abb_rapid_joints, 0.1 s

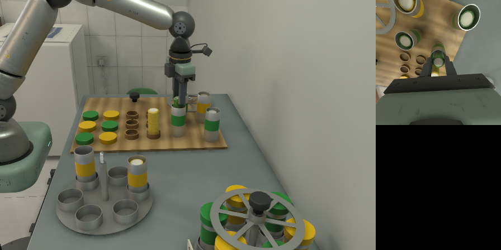R joints -26 29 -37 85 18 72 -34, 586 0 991, 0 0 -100, 35 -94 0, 30. Torso joints 423. Base. Camera 466 -972 1414, 14 87 -47, 99 -13 5
MoveAbsJ [-25.5,28.8,-36.6,85.1,17.5,71.7,-33.5], vmax, fine, tool0;
g_MoveTo 30.4;
Set_torso [423.4];
Set_base [0.0,0.0,0.0];

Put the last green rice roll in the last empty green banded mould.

MoveAbsJ [-25.8,29.3,-36.7,86.6,18.1,70.0,-34.0], vmax, fine, tool0;
g_MoveTo 43.5;
